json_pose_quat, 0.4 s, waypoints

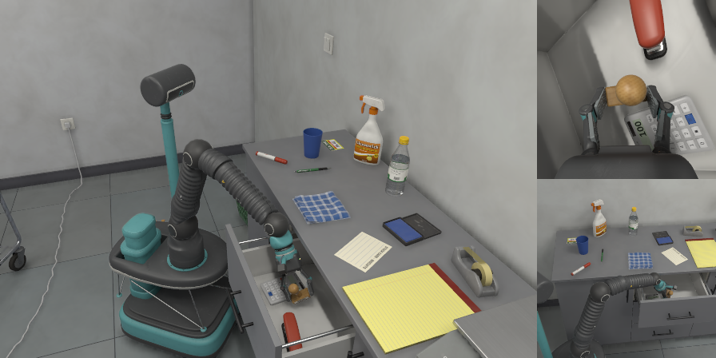R 642 -281 679, 45 -30 -84, -88 -28 -37, 63. Camera 858 -1201 1675, -28 81 -52, 94 33 0
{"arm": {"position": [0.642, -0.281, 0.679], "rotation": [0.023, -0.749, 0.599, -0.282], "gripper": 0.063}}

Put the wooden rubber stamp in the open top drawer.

{"arm": {"position": [0.631, -0.295, 0.676], "rotation": [-0.066, -0.840, 0.463, -0.274], "gripper": 0.053}}
